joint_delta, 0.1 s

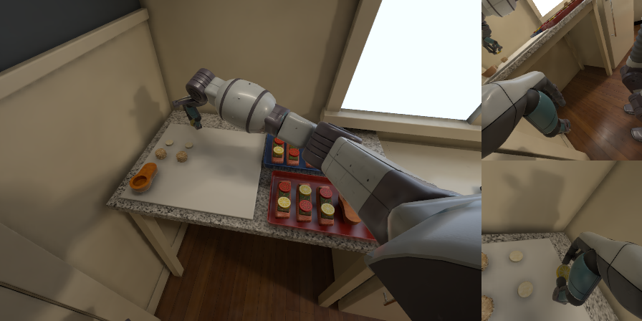R joints 67 29 -55 74 38 -65 31, 888 -172 982, 2 -2 -100, 100 9 2, 19, tips 24 30 133, 25 85 135, 9 54 86. L joints -29 29 8 130 61 -65 -56, 271 244 787, 5 -7 -100, -49 87 -8, 35, tips 22 -30 153, 30 -85 155, 6 -86 154. Torso joints 560. Base. Head -25 46. Camera 112 -35 1542, 63 -29 -72, -42 -91 0

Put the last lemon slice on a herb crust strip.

R462578521581550503461498t500501499i500497499m500500500 L500500499500498499501499t500500500i501499499m500500500 B500500500 E500500
